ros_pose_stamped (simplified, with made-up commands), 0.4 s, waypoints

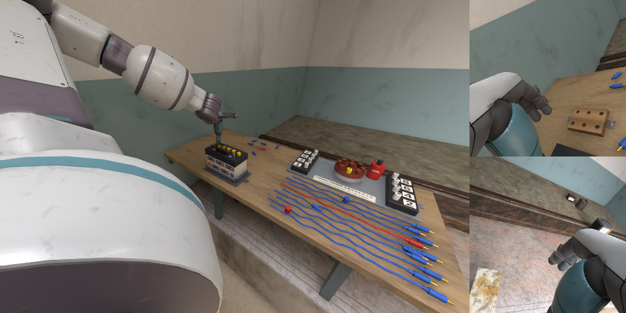R 802 -220 359, 0 1 -100, 100 -1 0, 119, tips 21 -14 152, 30 130 154, 6 130 155. L 370 817 171, 9 26 -96, -24 -93 -27, 78, tips 21 -12 153, 34 -111 155, 9 -110 155. Base. Head 70 31. Camera 190 79 498, 29 81 -51, 94 -34 0
right_pose: {position: {x: 0.8023, y: -0.2197, z: 0.3594}, orientation: {x: -0.710, y: -0.704, z: -0.003, w: 0.002}}
right_gripper: {position: 0.1190}
right_thumb: {thumb_x: 0.0213, thumb_y: -0.0136, thumb_z: 0.1519}
right_index: {index_x: 0.0299, index_y: 0.1296, index_z: 0.1536}
right_middle: {middle_x: 0.0057, middle_y: 0.1303, middle_z: 0.1545}
left_pose: {position: {x: 0.3697, y: 0.8170, z: 0.1710}, orientation: {x: -0.983, y: 0.126, z: -0.028, w: 0.134}}
left_gripper: {position: 0.0783}
left_thumb: {thumb_x: 0.0205, thumb_y: -0.0118, thumb_z: 0.1533}
left_index: {index_x: 0.0339, index_y: -0.1107, index_z: 0.1548}
left_middle: {middle_x: 0.0088, middle_y: -0.1103, middle_z: 0.1546}
base: {forward: 0.0000, left: 0.0000, turn_left: 0.000}
head: {pan: 1.222, tilt: 0.544}

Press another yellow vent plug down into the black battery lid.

right_pose: {position: {x: 0.8047, y: -0.2150, z: 0.3591}, orientation: {x: -0.710, y: -0.704, z: 0.000, w: 0.001}}
left_pose: {position: {x: 0.3696, y: 0.8239, z: 0.1616}, orientation: {x: -0.980, y: 0.125, z: -0.022, w: 0.155}}
left_gripper: {position: 0.0938}
left_thumb: {thumb_x: 0.0225, thumb_y: 0.0042, thumb_z: 0.1527}
left_index: {index_x: 0.0339, index_y: -0.1112, index_z: 0.1547}
left_middle: {middle_x: 0.0088, middle_y: -0.1105, middle_z: 0.1547}
